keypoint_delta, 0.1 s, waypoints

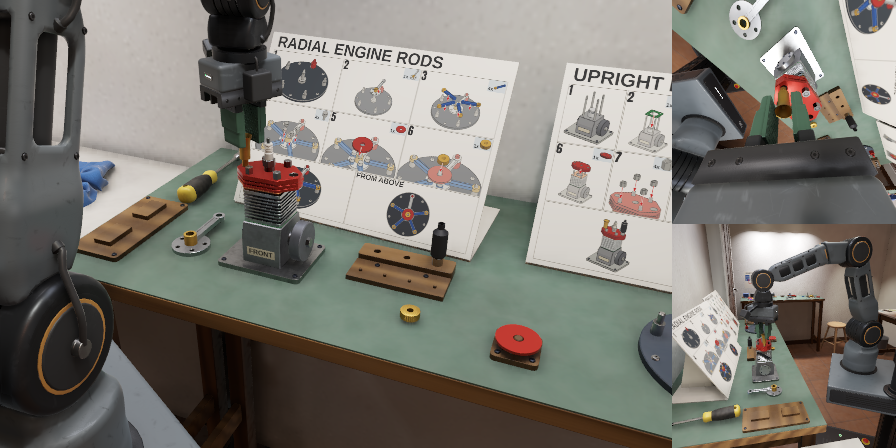R -120 299 801, 0 100 0, 75 0 66, 19. Base. Camera 488, 1 48 88, 100 -2 0

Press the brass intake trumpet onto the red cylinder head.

R500504500515499514486499488 B500500500
